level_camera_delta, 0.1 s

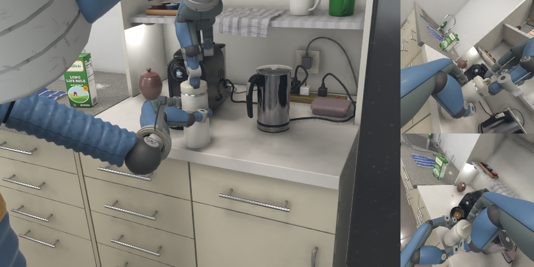R -39 320 1110, 1 100 0, -12 0 99, 51, tips 26 22 198, 26 128 200, 11 70 119, -18 65 107. L -46 427 1117, 71 14 69, 69 0 -72, 66, tips 26 -27 198, 37 -119 200, 7 -120 200, -21 -119 194. Camera 1445, -2 41 91, 100 6 0

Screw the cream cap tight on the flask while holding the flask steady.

R505501490500491501499t500500500i500500500m500500500r500500500 L500501500500500500485t500464492i500519497m500511498r500505499
